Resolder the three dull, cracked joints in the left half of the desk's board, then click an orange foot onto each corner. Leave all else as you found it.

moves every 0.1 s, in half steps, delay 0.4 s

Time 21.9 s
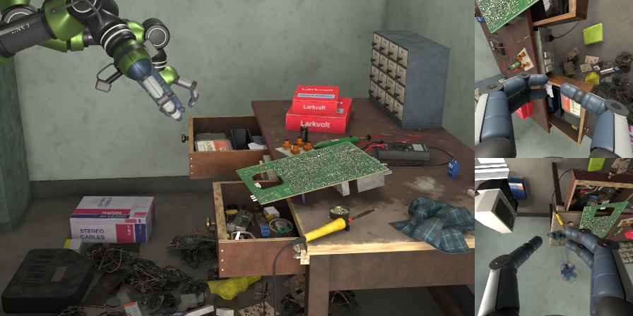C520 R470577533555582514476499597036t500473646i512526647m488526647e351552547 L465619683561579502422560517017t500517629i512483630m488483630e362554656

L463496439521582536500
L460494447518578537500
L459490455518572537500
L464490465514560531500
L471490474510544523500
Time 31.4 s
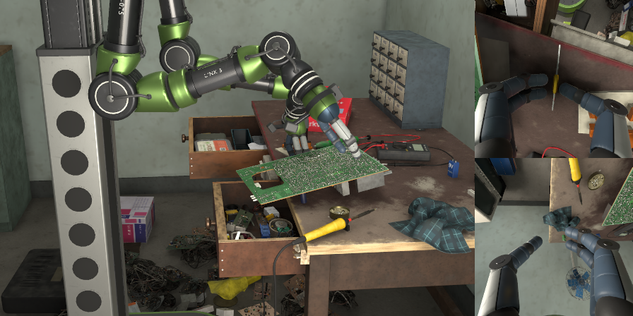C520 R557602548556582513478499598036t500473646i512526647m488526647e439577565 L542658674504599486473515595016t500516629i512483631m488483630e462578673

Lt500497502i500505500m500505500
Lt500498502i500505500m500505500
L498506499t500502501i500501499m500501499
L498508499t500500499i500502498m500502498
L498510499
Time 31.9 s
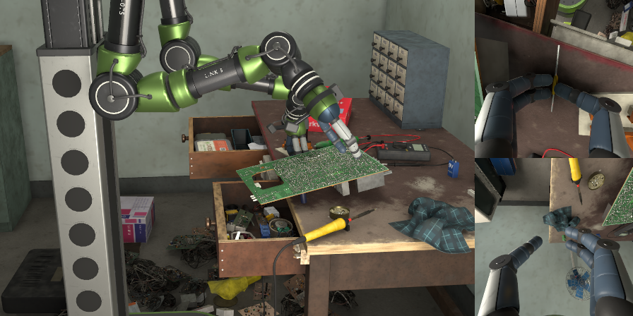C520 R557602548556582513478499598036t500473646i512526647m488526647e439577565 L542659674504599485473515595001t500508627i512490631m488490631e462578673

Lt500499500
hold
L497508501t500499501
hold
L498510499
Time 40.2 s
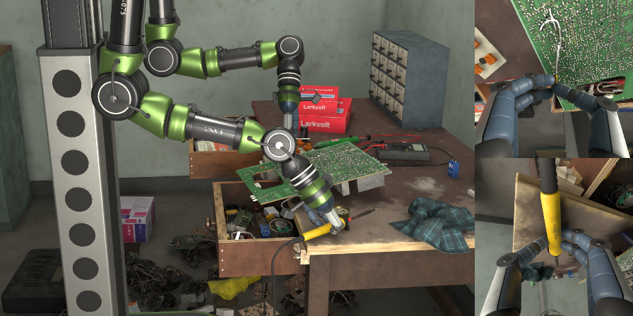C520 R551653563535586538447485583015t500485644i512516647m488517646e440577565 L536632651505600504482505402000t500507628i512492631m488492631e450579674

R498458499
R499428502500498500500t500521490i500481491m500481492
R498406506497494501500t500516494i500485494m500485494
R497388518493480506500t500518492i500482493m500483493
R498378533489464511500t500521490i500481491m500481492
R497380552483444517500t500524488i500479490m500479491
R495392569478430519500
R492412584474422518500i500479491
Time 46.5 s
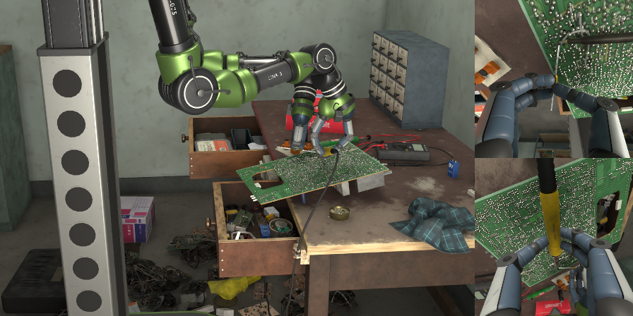C520 R557629622487599506401487499015t500485644i512516646m488516646e474577573 L541642659489599507482505402000t500507628i512492631m488492631e464578673

hold
hold
hold
hold
hold
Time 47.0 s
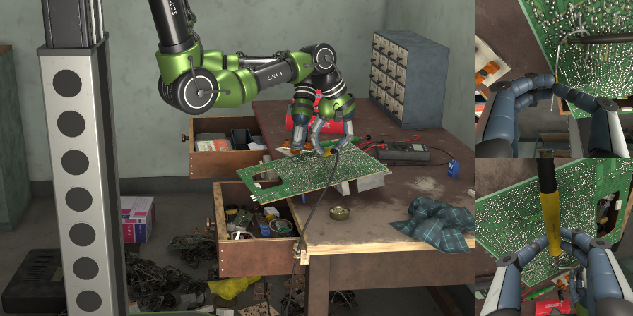C520 R557629622487599506401487499015t500485644i512516646m488516646e474577573 L541642659489599507482505402000t500507628i512492631m488492631e464578673

hold
hold
hold
Lt500498499m500505496
hold
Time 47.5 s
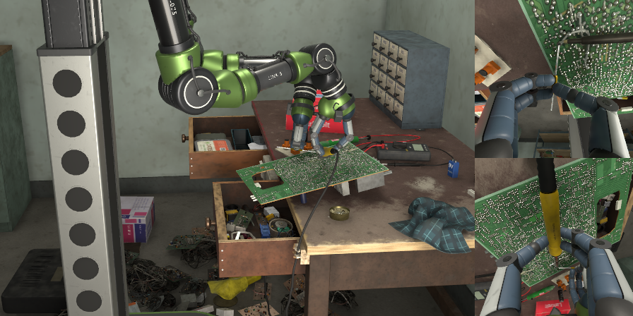C520 R557629622487599506401487499015t500485644i512516646m488516646e474577573 L541642659489599507482505402000t500507628i512492631m488492631e464578673

hold
hold
hold
hold
hold
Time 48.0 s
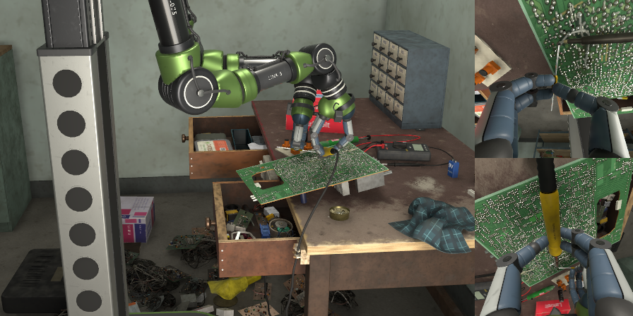C520 R557629622487599506401487499015t500485644i512516646m488516646e474577573 L541642659489599507482505402000t500507628i512492631m488492631e464578673

hold
hold
hold
R496488500 L493488491
R494478500 L488480481
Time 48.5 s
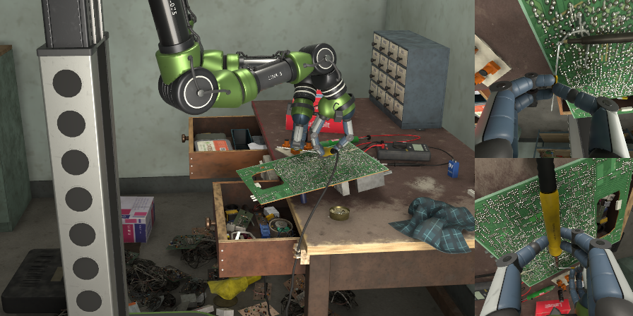C520 R557629622487599506401487499015t500485644i512516646m488516646e474577573 L541642659489599507482505402000t500507628i512492631m488492631e464578673

R491474484 L487482467
R491476467 L490490460
R493486457 L493496467
R495494457i500477488 L495498479
R497500469
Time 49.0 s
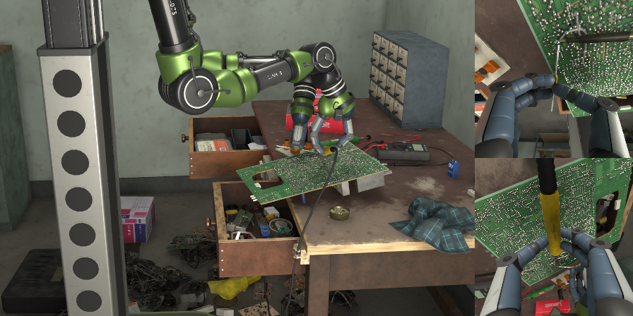C520 R557628622487599506401487499015t500485644i512516646m488516646e474577573 L540641658489599507482505402000t500507628i512492631m488492631e463578673

hold
hold
hold
R498498499
hold
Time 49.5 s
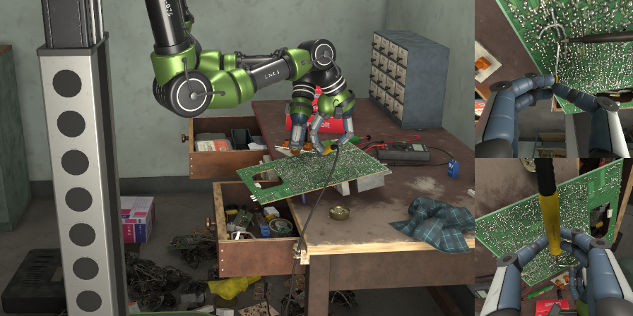C520 R556625615487599506401487499014t500484645i512515646m488516646e471577570 L539640652489599507482505402000t500507628i512492631m488492631e463578673

hold
R500506504 L503504499
R503514508 L507510498
R504518506 L509514499
R506518502 L506514500
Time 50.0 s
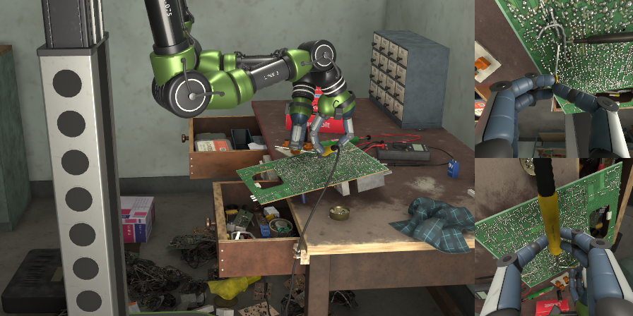C520 R556625615487599506401487499014t500484645i512515646m488516646e470577570 L539640652489599507482505402000t500507628i512492631m488492631e462578673

hold
L500504500500500500500
hold
L498500499
R498500499
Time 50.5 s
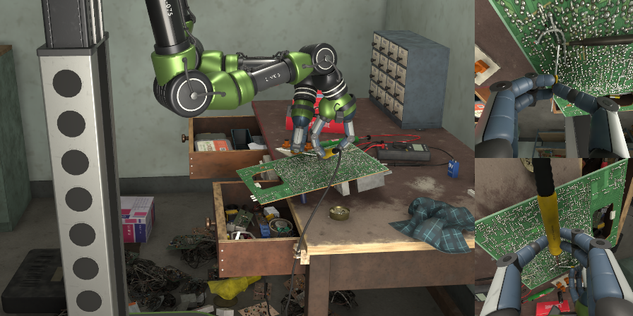C520 R557628616486599506401486499015t500484645i512515646m488516646e471577571 L541642652489599507482505402000t500507628i512492631m488492631e464578673

hold
hold
hold
hold
hold
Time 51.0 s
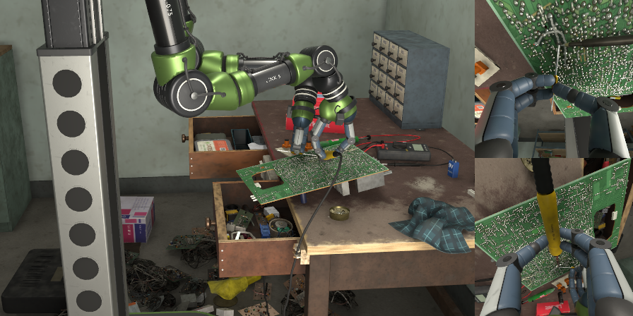C520 R557629615487599506401487499015t500484645i512515646m488516646e471577571 L541643652489599507482505402000t500507628i512493631m488492631e464578673

hold
hold
hold
hold
hold
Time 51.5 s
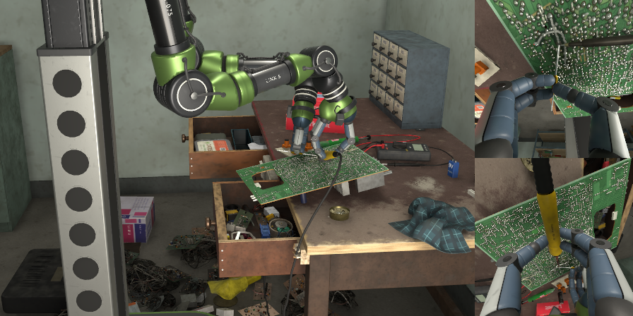C520 R557629615487599506401487499015t500484645i512515646m488516646e471577571 L541643652489599507482505402000t500507628i512493631m488492631e464578673

hold
hold
hold
hold
hold
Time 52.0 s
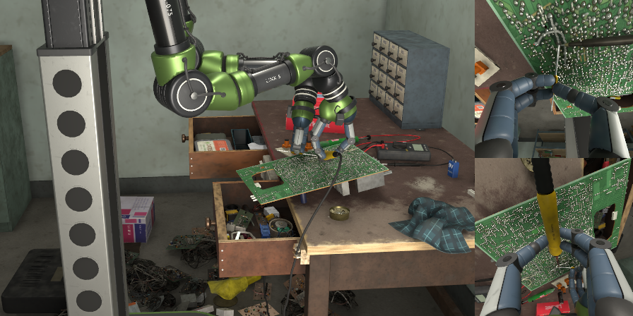C520 R557629615486599506401487499015t500484645i512515646m488516646e471577571 L541643652489599507482505402000t500507628i512493631m488492631e464578673

hold
hold
hold
hold
hold
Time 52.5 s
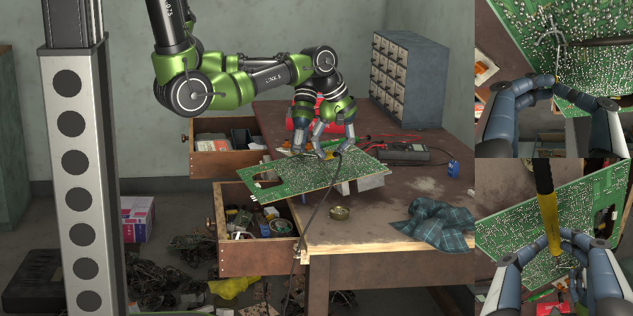C520 R557629615486599506401487499015t500484645i512515646m488516646e471577571 L541643652489599507482505402000t500507628i512493631m488492631e464578673

hold
hold
hold
hold
hold
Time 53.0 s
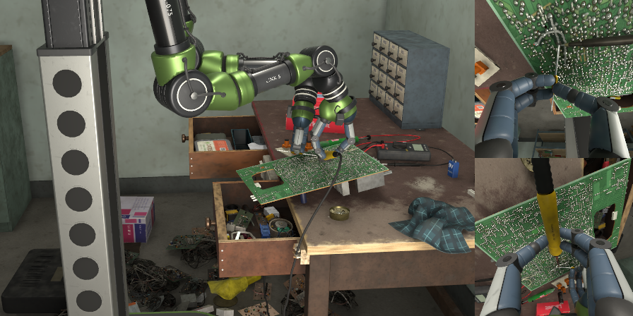C520 R557629615487599506401487499015t500484645i512515646m488516646e471577571 L541643652489599507482505402000t500507628i512493631m488492631e464578673

hold
hold
hold
hold
hold
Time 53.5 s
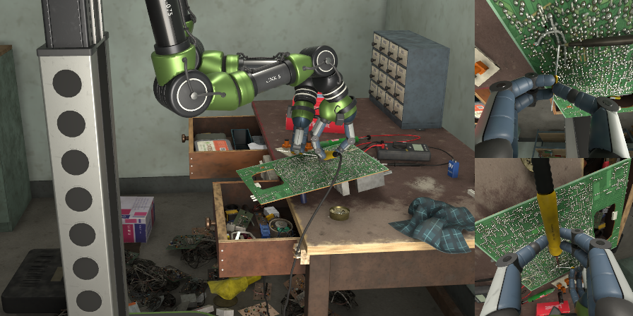C520 R557629615487599506401487499015t500484645i512515646m488516646e471577571 L541643652489599507482505402000t500507628i512493631m488492631e464578673

hold
R496484500 L490488498
R489474500 L477480498
R466474494 L454484491
R440486484 L430498487
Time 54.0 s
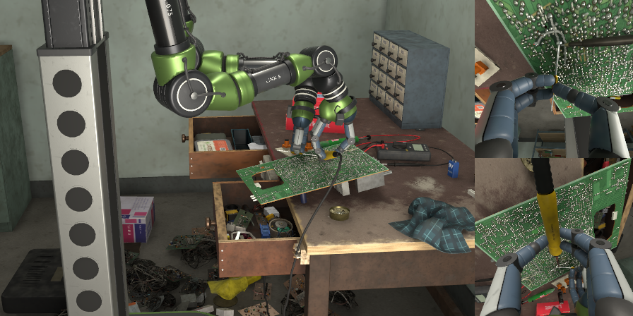C520 R557629615486599506401487499015t500484645i512515646m488516646e471577571 L541643652489599507482505402000t500507628i512493631m488492631e464578673

R419500478 L413508480
R407510475 L410514479
R416514479500502500500 L422512481
R432514483i500478490 L439510486
R459510491 L462506492
